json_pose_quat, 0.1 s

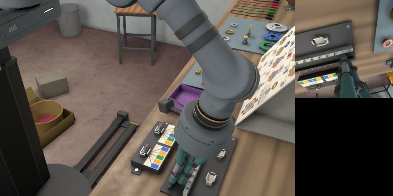R 617 -78 828, -26 0 -97, 48 -87 -13, 6. Camera 760 -522 1391, -35 72 -60, 90 43 -1
{"arm": {"position": [0.617, -0.078, 0.828], "rotation": [0.033, -0.958, -0.256, 0.126], "gripper": 0.006}}

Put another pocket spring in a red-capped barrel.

{"arm": {"position": [0.616, -0.078, 0.826], "gripper": 0.008}}
